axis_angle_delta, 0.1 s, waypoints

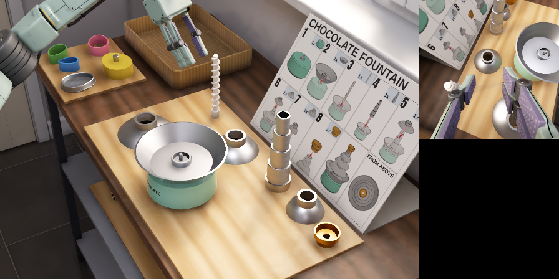R 852 -32 1082, 8 -58 -81, -99 -14 0, 42. Base. Camera 95 -932 1767, 52 58 -62, 74 -67 0

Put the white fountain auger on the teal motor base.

position: 4.9 3.6 -2.5; rotation: -0.80 -0.16 0.58 9.7
base: 0.0 0.0 0.0
